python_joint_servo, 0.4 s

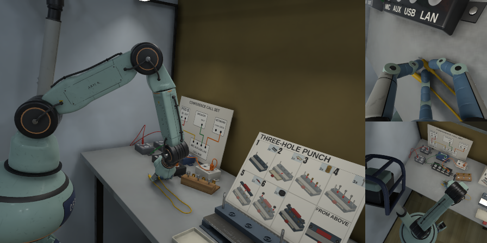R joints -5 44 113 68 48 19, 375 210 16, -15 69 -71, 17 -69 -70, 11, tips 0 -14 145, 13 7 145, -11 5 144. Torso joints 257. Base. Camera 242 -911 539, 19 95 -23, 98 -18 7
arm.servo_j([-0.082, 0.762, 1.967, 1.190, 0.836, 0.333])
arm.gripper.move(0.011)
arm.move_thumb(0.000, -0.014, 0.145)
arm.move_index(0.013, 0.007, 0.145)
arm.move_middle(-0.011, 0.005, 0.144)
torso.move(0.257)
base.move(0.000, 0.000, 0.000)

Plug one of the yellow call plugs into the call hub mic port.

arm.servo_j([-0.083, 0.767, 1.967, 1.200, 0.835, 0.323])
arm.gripper.move(0.000)
arm.move_thumb(0.000, -0.002, 0.140)
arm.move_index(-0.004, -0.002, 0.136)
arm.move_middle(0.006, -0.003, 0.134)
